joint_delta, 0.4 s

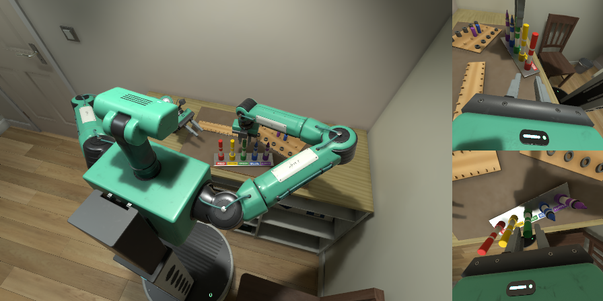R joints 109 39 -109 119 -80 77 -114, 487 -138 161, 0 0 -100, 18 -98 0, 30. L joints 69 60 -84 117 -47 44 -70, 465 103 136, -13 -89 -44, -99 15 0, 30. Torso joints 648. Base. Camera -183 -379 1044, 53 27 -80, 44 -90 -1

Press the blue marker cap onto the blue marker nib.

R515503515497522518493500 L499500500500500500499500 B500500500
